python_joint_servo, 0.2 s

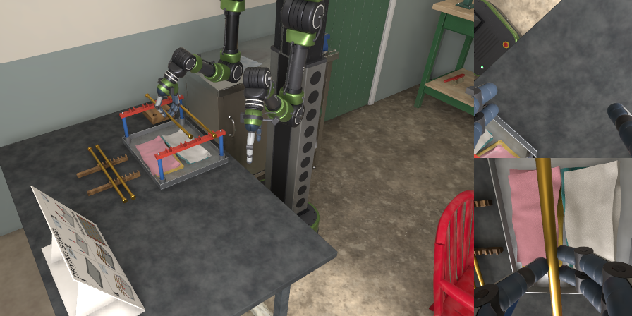R joints -21 -1 126 -15 -80 -163, 490 -103 1006, 13 0 -99, -99 0 -13, 6, tips 0 -12 144, 12 11 147, -12 11 147. L joints 21 2 140 -16 -104 -165, 404 374 1078, 0 0 -100, 71 71 0, 113, tips 0 66 146, 12 -64 146, -12 -64 147. Torso joints 688. Base. Camera 1105 1302 1918, -45 -66 -61, -82 57 0
right.servo_j([-0.360, -0.024, 2.206, -0.265, -1.395, -2.840])
right.gripper.move(0.006)
right.move_thumb(0.000, -0.012, 0.144)
right.move_index(0.012, 0.011, 0.147)
right.move_middle(-0.012, 0.011, 0.147)
left.servo_j([0.361, 0.029, 2.446, -0.277, -1.811, -2.879])
left.gripper.move(0.113)
left.move_thumb(0.000, 0.066, 0.146)
left.move_index(0.012, -0.064, 0.146)
left.move_middle(-0.012, -0.064, 0.147)
torso.move(0.688)
base.move(0.000, 0.000, 0.000)

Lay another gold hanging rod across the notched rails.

right.servo_j([-0.391, -0.101, 2.256, -0.289, -1.380, -2.806])
right.gripper.move(0.000)
right.move_thumb(0.000, 0.001, 0.138)
right.move_index(0.012, -0.003, 0.141)
right.move_middle(-0.012, -0.003, 0.141)
left.move_thumb(0.000, 0.065, 0.146)
